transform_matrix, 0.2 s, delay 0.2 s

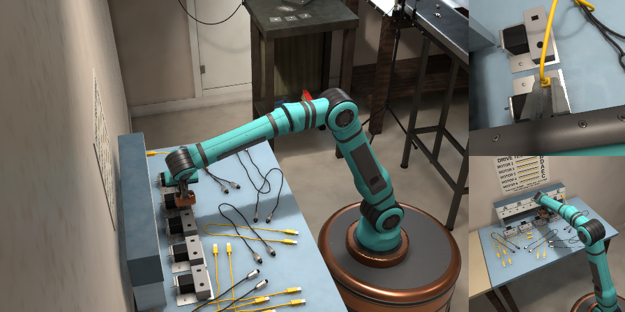R 842 -104 74, -5 -55 -83, -99 10 0, 14. Base. Camera 1071 1379 1283, -22 -77 -59, -95 31 -4
matrix: -0.089 -0.995 -0.054 0.842 -0.826 0.104 -0.553 -0.104 0.556 -0.005 -0.831 0.074; gripper: 0.014
base: 0.000 0.000 0.000

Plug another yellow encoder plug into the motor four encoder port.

matrix: -0.084 -0.995 -0.062 0.842 -0.832 0.104 -0.544 -0.104 0.548 0.006 -0.837 0.055; gripper: 0.000
